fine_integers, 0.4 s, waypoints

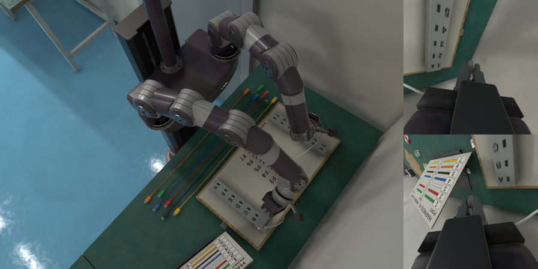R 573 -229 169, -1 -70 -71, 20 70 -69, 15. L 495 227 171, -1 70 -71, -19 69 69, 15. Base. Camera 613 -428 1305, -35 26 -90, 75 66 -10
57251,-22934,16853,2864,28305,-11598,1476,49454,22728,17106,-2773,28348,11712,1478,0,0,0

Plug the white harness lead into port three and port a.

57221,-21813,13405,13834,22753,-8319,0,49441,21638,13766,-13783,22808,8421,0,6,-1,1
